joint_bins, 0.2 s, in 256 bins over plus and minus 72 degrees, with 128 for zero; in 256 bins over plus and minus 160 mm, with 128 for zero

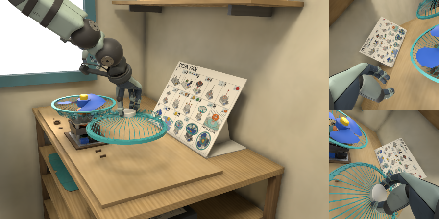R joints 164 38 -17 108 -4 -25 -63, 478 -369 197, 0 0 -100, 87 49 0, 41, tips 13 12 105, 20 66 105, 5 66 105, -8 36 47. L joints 151 14 28 109 17 -11 -23, 529 90 239, -1 0 -100, -90 43 0, 20, tips 12 -23 104, 20 -55 105, 5 -56 105, -8 -34 56. Torso joints 702. Base. Camera 118 -1154 469, 50 81 -30, 86 -52 4

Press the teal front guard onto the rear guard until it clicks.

126 121 139 130 130 131 139 84 128 128 128 128 128 128 128 128 128 128 128 128 128 128 128 128 128 128 128 63 128 128 128 128 128 128 128 128 128 128 128 128 128 128 128 128
